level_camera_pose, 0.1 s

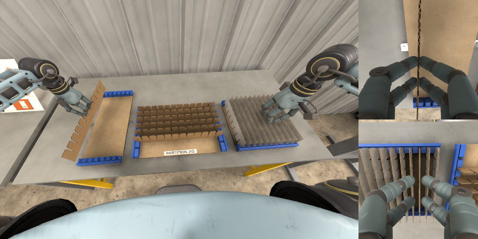R 355 390 266, 0 100 -1, -100 0 -8, 9, tips 19 -12 131, 19 13 131, -19 13 131, -19 -13 131. L -447 465 348, 0 100 0, 100 0 2, 0, tips 19 7 130, 19 -7 130, -19 -7 130, -19 7 131. Base. Head -4 57. Camera 593, 0 84 54, 100 0 0
R589598317500600499400500492009t500500500i500500500m500500500r500500500 L388616337500600500600500502000t500500500i500500500m500500500r500500500 B500500500 E500500

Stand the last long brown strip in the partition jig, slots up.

R589598317500600499400499492009t500501500 L401610333500600500599500485000t500490495i500518490m500518491r500481490
